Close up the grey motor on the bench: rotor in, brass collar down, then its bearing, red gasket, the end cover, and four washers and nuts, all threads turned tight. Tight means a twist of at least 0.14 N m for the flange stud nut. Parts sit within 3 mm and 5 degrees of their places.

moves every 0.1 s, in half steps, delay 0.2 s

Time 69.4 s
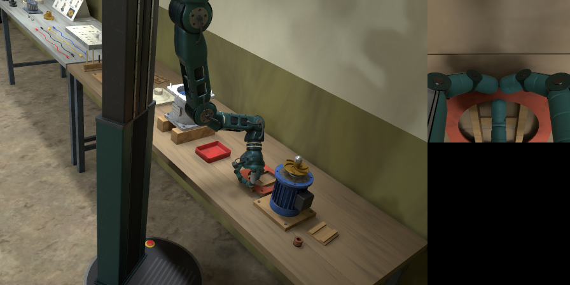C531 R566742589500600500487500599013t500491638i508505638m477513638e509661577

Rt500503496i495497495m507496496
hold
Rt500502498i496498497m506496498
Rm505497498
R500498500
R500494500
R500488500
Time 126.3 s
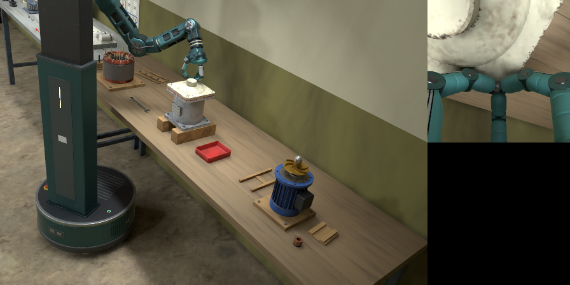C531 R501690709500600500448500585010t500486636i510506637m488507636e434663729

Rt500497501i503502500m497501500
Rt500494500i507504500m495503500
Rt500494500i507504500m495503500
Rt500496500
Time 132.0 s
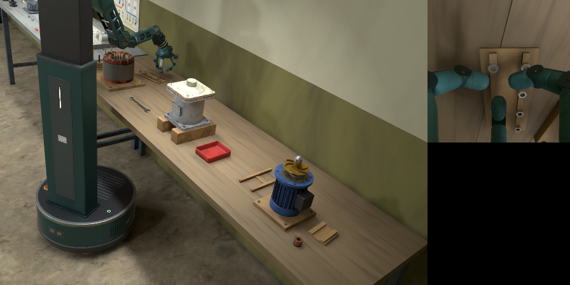C531 R456732829500600501407500463026t500478637i519511637m482511637e403670767

R507544510
R505538506
R501524502
R500510500
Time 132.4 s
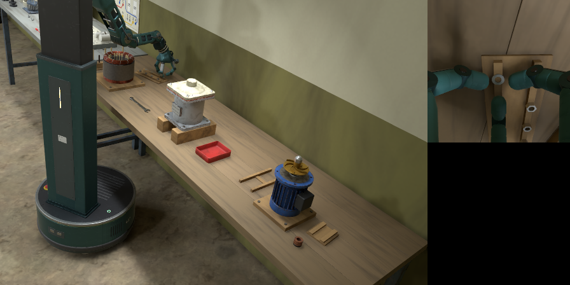C531 R457740831499600500407499463026t500478637i519511637m482511637e406668770

hold
hold
Rt500504500i497498500m503499500
Rt500506500i495497500m504497500
hold
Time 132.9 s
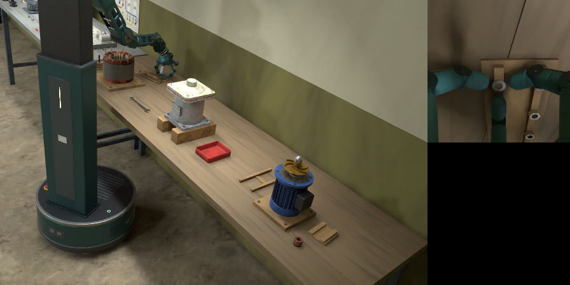C531 R457742831500600500407500463026t500478637i519511637m482511637e406667771

Rt500505500i495497500m504497500
Rt500504500i495497500m504497500
Rt500504500i495497500m504497500
Rt500499500i499500499m504497500
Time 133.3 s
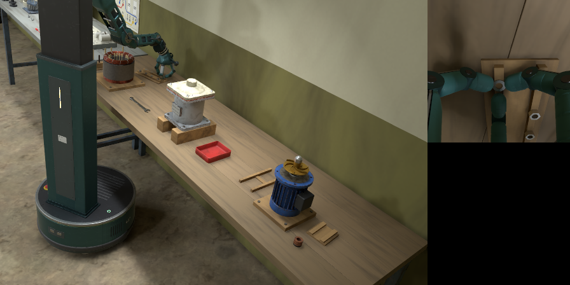C531 R457742831500600500407500463017t500484637i514508637m485508637e406667771

Rt500500499i498499498m501500499
R500502500t500502498i495497496m503498497
Rt500504498
Rt500503498
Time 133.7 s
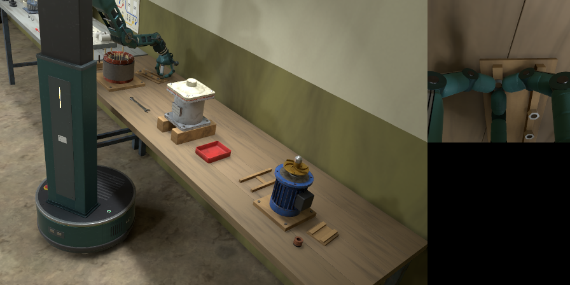C531 R457742831500600500407500463010t500486637i512507637m489506637e406667771

Rm503498498
hold
hold
R500494500
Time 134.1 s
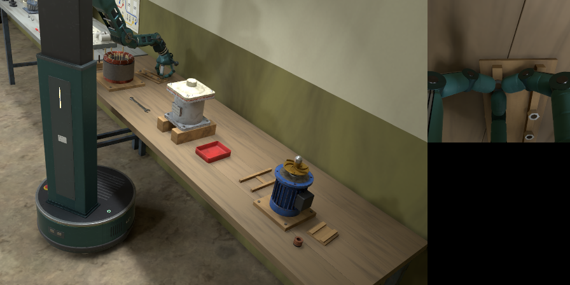C531 R457742831500600500407500463010t500486637i511506637m489506636e406667771

R500486500
R500476500
R500468500
R500468500
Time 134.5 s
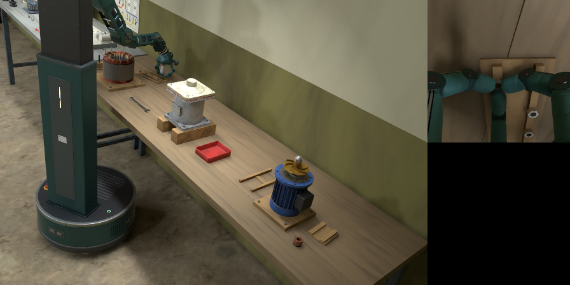C531 R457741831500600500407500463010t500486637i511506637m489506636e406668771

R500472500
R500484500
hold
hold
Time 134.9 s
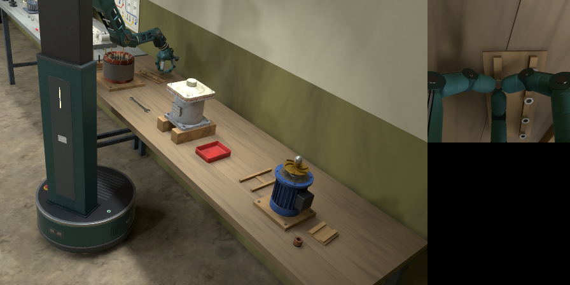C531 R457734831500600500407500463010t500486637i511506637m489506636e405669769

R502488493501502502500
R505474484502504503500
R510456467505506506500
R515438451507510510500
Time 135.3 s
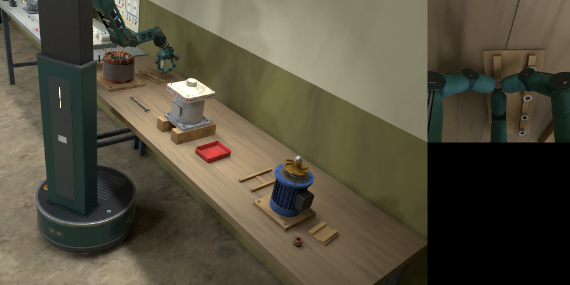C531 R457733830499600500407499464010t500486637i511506637m489506636e405669769

R517428437507512510500t500504498
R518428428506512508500i495498497m504497497
R519432420504514505500i494498497m504497497
R518438415501514502500t500505497m505497497
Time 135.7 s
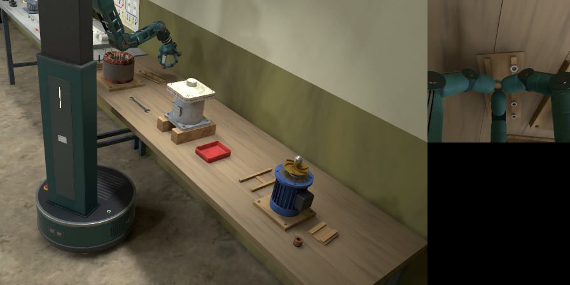C531 R460720821494600505405496470010t500486637i511506637m489506636e405672762

R517442411500516500500
R518446408499518498500
R516452407498520497500
R517456404495524496500
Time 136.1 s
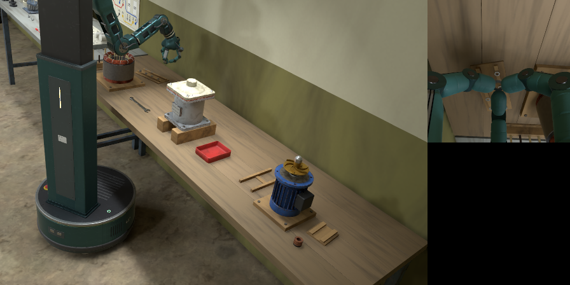C531 R464706803493599509402495480009t500486637i511506637m489506637e405675754

R514460401495526496500
R512464400495528496500
R510466399495532496500
R509468400493532498500
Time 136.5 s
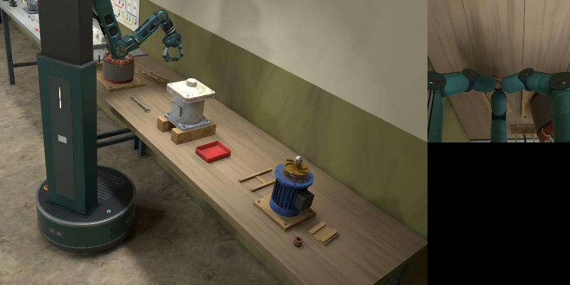C531 R467696782498600508400498497009t500486637i511506637m489506637e405676747

R506470400493534498500
R504472401492536496500
R503476402493536498500
R502478405493536498500
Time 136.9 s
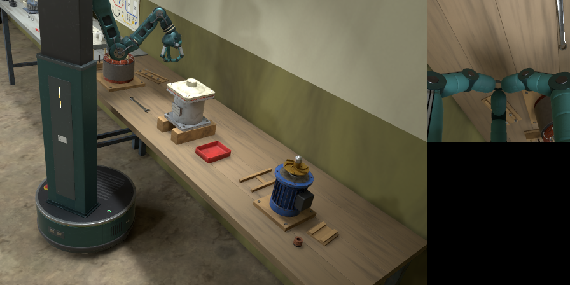C531 R469689760502600505402501522009t500486637i511506637m489506637e406676742

R501480406493538498500t500504497i495498497m504497497
R499480407494538499500i494498496m504497496
R498480406494536499500t500505496i494498496m505496496
R500482404494536499500i494498496m505496496
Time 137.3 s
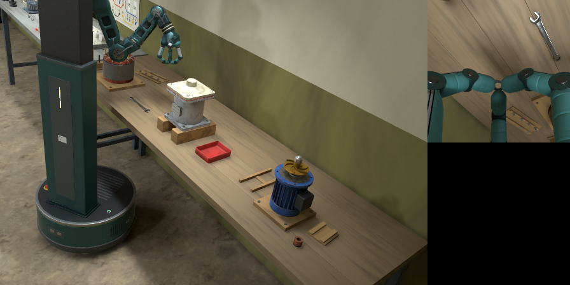C531 R470684738505600500412504548009t500486637i511506637m489506637e408676738

R502482400496536501500t500504497i495498497m504497497
R504484396497534502500t500505497i494498497m504496497
R508486395498530501500i494498496m505496496
R514488396500522503500i494498496m505496496
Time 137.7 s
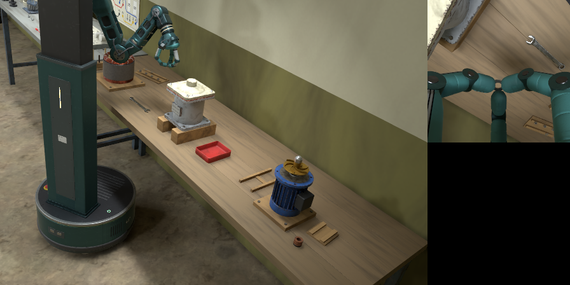C531 R470680717504600496429506570010t500486637i511506637m489506636e413675732

R520496404504512505500i494498496m505496496
R525506418505502504500
R521518449506496501500
R511522479503496500500
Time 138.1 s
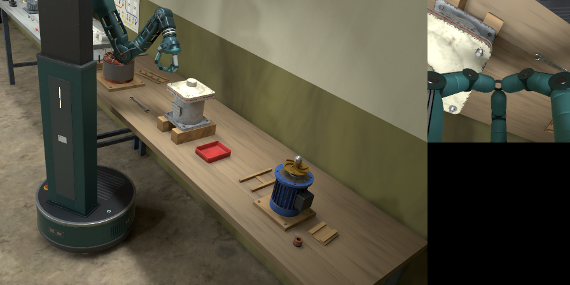C531 R472678695501600497441503581010t500486637i511506637m489506636e420671722

R502516496t500504497i495499497m504497497
Ri496499497m503497497
Ri496499497m503497497
Ri496499497m503497497
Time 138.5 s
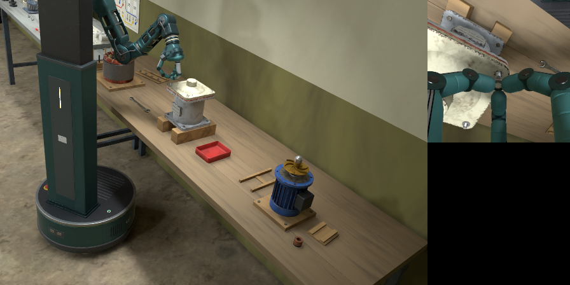C531 R475682688500600500440500580010t500486637i511506637m489506636e420670718

Ri496499498m503497498
R501506502i496499498m503497498
R502514503i495499498m503497498
R504520505i495499497
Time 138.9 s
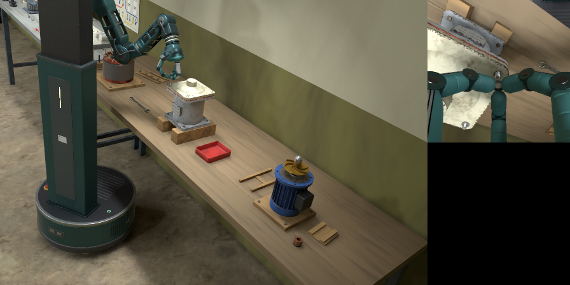C531 R475682688500600500440500580010t500486637i511506637m489506636e420670718

R502520503i495499497m503497497
R500518503502500499500i495499497m503497497
R501514502i495499497m503497497
R500510500i495499497m503497498
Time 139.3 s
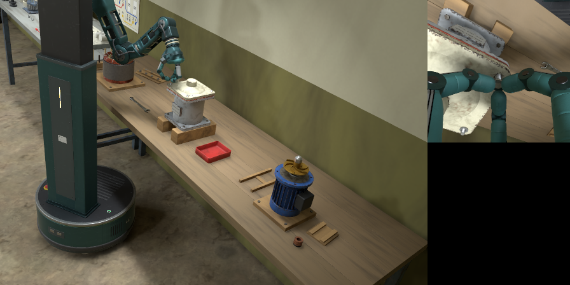C531 R476686689500600500440500580010t500486637i511506637m489506637e418671719

R500506500i495499497m503497498
Ri495499497m503497498
R500502500i495499497m503497497
Ri495499497m503497497
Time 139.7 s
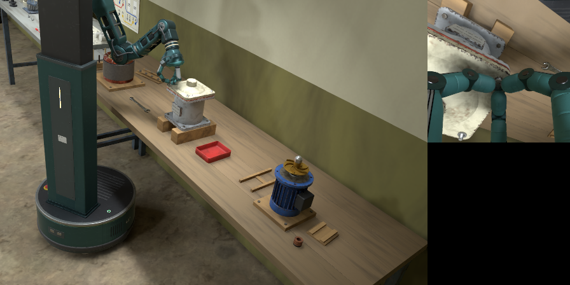C531 R476688689500600501439500580010t500486637i511506637m489506636e417672720

Ri495499497m503497497
Ri495499497m503497498
R500502500i495499497m503497498
R500504500i495499497m503497498
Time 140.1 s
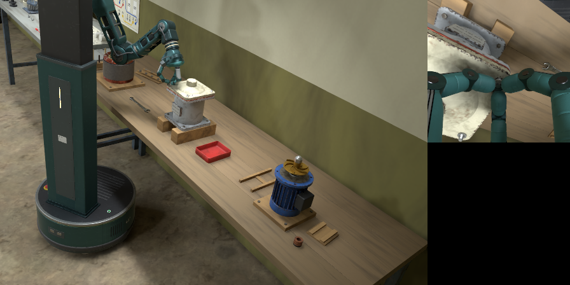C531 R476688689500600501439500580010t500486637i511506637m489506636e417672720

R500506500i495499498m503497498
R500506500i495500497m503497497
Ri495500497m503497497
Ri495500497m503497497
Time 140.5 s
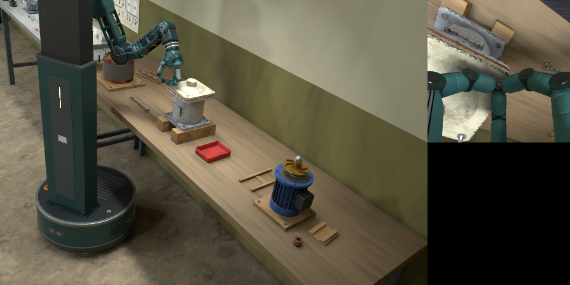C531 R476689689500600500439500580010t500486637i511506637m489506637e416672720

Ri495500498m503497498
Ri495500498m503497498
Rt500503498i496500498m502497498
Rt500501499i499500499m501499499
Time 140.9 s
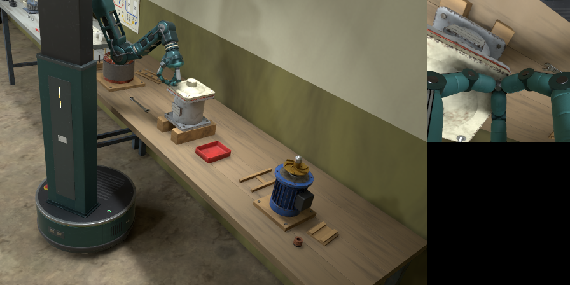C531 R476690689500600501439500580010t500486637i511506637m489506636e416672720

Rt500499500i501500500m499500500
Rt500498500i501501500m499501500
Rt500497500i502501500m498501500
Rt500496500i504503500m496502500
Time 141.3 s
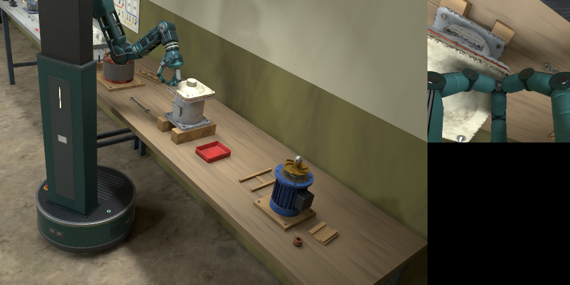C531 R476690689500600500439500580010t500486637i511507637m489506637e416672720

Rt500494500i507504500m493504500
hold
Rm496502500
hold
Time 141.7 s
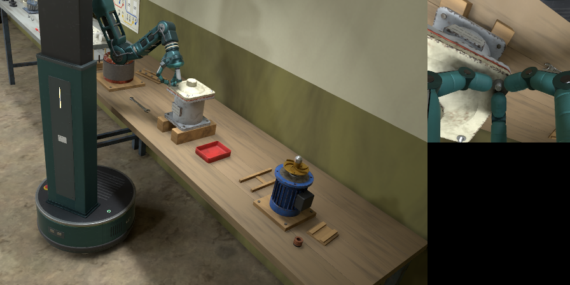C531 R476690689500600500439500580019t500482637i515509637m485509636e416672720

hold
R500494500
R499486498
R499476498
R500468500
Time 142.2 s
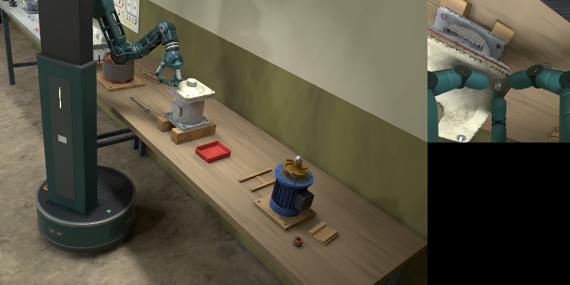C531 R476689689500600500439500580027t500478637i519511637m481511637e416672720

R500470500
R500480500
hold
hold
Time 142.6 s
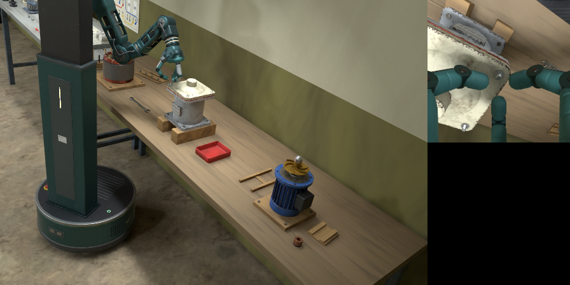C531 R476684689501600500440500580027t500478637i519511637m481511637e419671719

hold
R496488508498500501500
R491478522496502501500
R481480555490500500500
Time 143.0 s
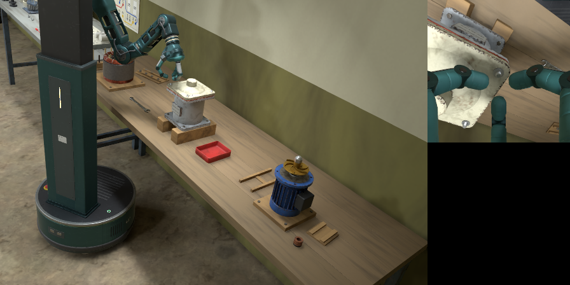C531 R476682689500600500439500580027t500478637i519511637m481511637e420670719

R474488588486496501500
R477496611487486500500
R481504623492476499500
R488508625496468498500
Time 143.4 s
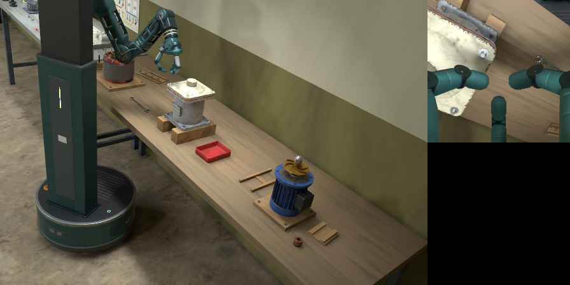C531 R473679697500600495439504579027t500478637i519511637m481511637e419672725

R492510625499464498500
R494510623500460497500
R495512625502456499500
R496516626503456500500
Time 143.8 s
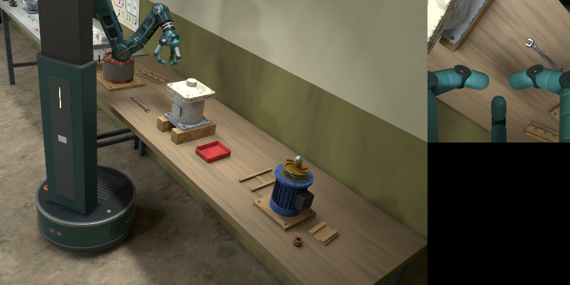C531 R469680726504599489423510563027t500478637i519511637m481511637e412675737

R494518626506456501500
R491518626507456502500
R490520624507458502500
R485524622507460502500
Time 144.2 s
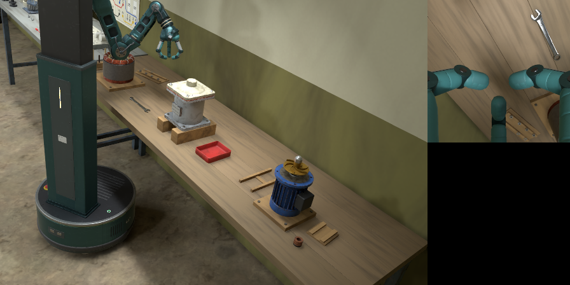C531 R468683753508599491407511536027t500478637i519511637m481511637e407676745

R483526622508460504500
R477528621506464505500
R473532619506466505500
R470536619506470505500
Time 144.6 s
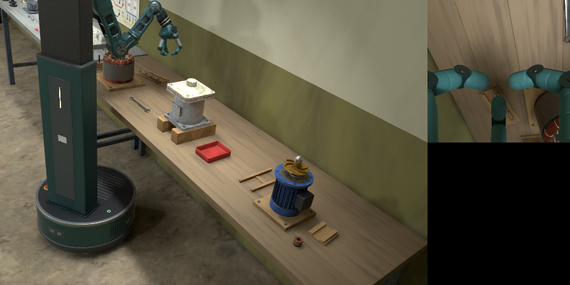C531 R464688780507600497400508506027t500478637i519511637m481511637e404675752

R468540616508472507500
R465546612506474508500
R462550608505478506500
R458558603504482505500
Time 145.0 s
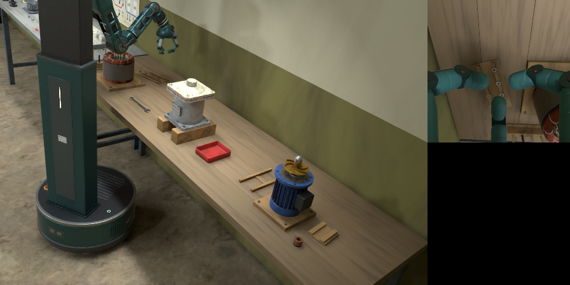C531 R457695806503600502401504483027t500478637i519511637m481511637e403674759

R458564600504486505500
R458574593502488503500
R458582583501492502500
R462588565497494500500
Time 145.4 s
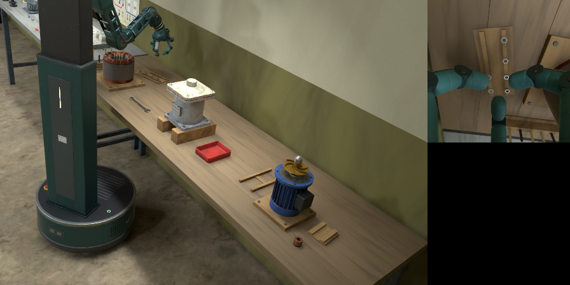C531 R448708828499600503405500469027t500478637i519511637m481511637e401671767

R469586549498494497500
R479566531498496497500
R488542517
R495520506
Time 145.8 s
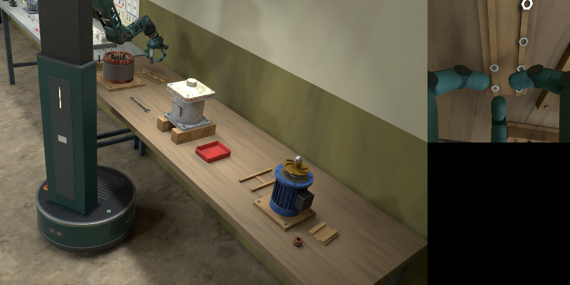C531 R439726843499600500407499464027t500478637i519511637m481511637e398667775

hold
hold
hold
R503512500
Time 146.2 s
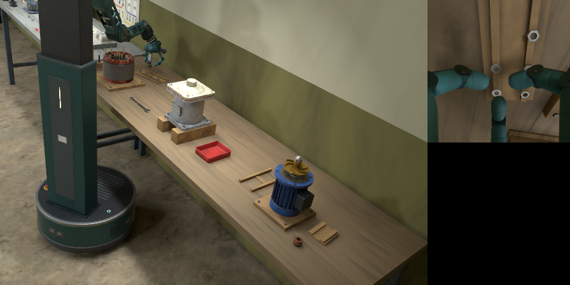C531 R438731845500600500407500463027t500478637i519511637m481511637e398666777

R502524503
R502538503
R502546503500498497500
R503538500
